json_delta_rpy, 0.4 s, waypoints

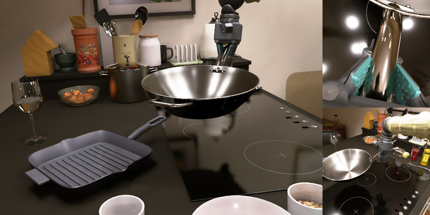R 605 -659 193, 18 -1 -98, 14 -99 4, 0. Camera 1520 -212 372, -75 -60 -29, -61 79 -6

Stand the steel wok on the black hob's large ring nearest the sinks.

{"arm": {"position": {"x": 5.9, "y": 81.2, "z": -12.8}, "rotation": {"roll": -0.3, "pitch": -3.6, "yaw": 23.8}}}
